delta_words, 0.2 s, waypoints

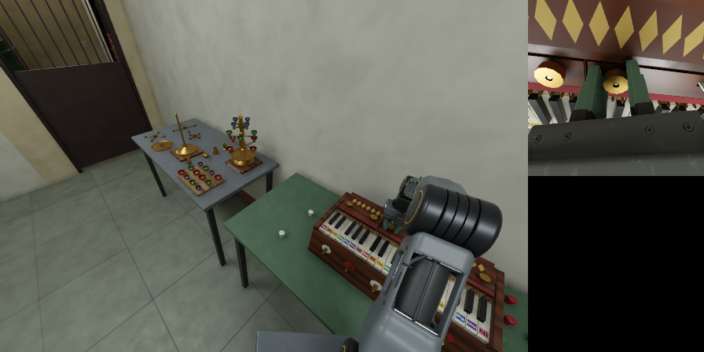R 478 600 456, 0 100 0, 89 0 -45, 25. Base. Camera 792, 0 62 78, 100 0 0

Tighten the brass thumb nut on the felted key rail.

R near 2 cw 32 close 8 B500500500
